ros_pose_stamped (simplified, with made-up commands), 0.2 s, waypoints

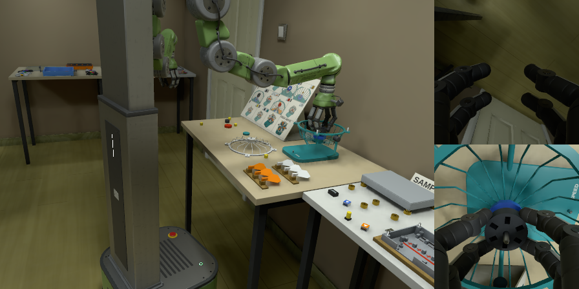R 573 -339 116, -1 -2 -100, -98 18 0, 27, tips 19 -22 146, 18 21 147, -18 21 146, -18 -22 146. L 346 521 155, 0 0 -100, -34 94 0, 35, tips 18 26 147, 18 -25 147, -18 -25 147, -18 25 147. Base. Camera -559 -1101 516, 58 74 -36, 80 -60 5
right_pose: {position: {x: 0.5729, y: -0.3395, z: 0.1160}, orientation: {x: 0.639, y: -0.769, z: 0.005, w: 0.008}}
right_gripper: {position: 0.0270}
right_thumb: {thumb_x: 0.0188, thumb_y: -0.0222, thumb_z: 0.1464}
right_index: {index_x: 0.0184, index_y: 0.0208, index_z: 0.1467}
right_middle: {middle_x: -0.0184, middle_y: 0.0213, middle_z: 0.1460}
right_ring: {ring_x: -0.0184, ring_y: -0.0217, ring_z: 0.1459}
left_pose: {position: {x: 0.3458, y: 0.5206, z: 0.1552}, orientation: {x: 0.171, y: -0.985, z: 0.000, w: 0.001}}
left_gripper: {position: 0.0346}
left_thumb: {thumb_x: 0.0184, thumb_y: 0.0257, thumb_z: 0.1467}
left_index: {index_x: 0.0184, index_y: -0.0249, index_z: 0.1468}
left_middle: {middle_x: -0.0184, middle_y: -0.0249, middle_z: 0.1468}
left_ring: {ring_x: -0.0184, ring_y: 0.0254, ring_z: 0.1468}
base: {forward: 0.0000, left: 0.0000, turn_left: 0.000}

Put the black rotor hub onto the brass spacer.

right_pose: {position: {x: 0.5729, y: -0.3399, z: 0.1148}, orientation: {x: 0.639, y: -0.769, z: 0.004, w: 0.008}}
right_gripper: {position: 0.0142}
right_thumb: {thumb_x: 0.0188, thumb_y: -0.0232, thumb_z: 0.1464}
right_index: {index_x: 0.0184, index_y: 0.0218, index_z: 0.1467}
right_middle: {middle_x: -0.0184, middle_y: 0.0223, middle_z: 0.1460}
right_ring: {ring_x: -0.0184, ring_y: -0.0227, ring_z: 0.1459}
left_pose: {position: {x: 0.3458, y: 0.5205, z: 0.1553}, orientation: {x: 0.171, y: -0.985, z: 0.001, w: 0.001}}
left_gripper: {position: 0.0349}
left_thumb: {thumb_x: 0.0184, thumb_y: 0.0259, thumb_z: 0.1467}
left_index: {index_x: 0.0184, index_y: -0.0252, index_z: 0.1468}
left_middle: {middle_x: -0.0184, middle_y: -0.0252, middle_z: 0.1468}
left_ring: {ring_x: -0.0184, ring_y: 0.0251, ring_z: 0.1468}
base: {forward: 0.0000, left: 0.0001, turn_left: 0.000}
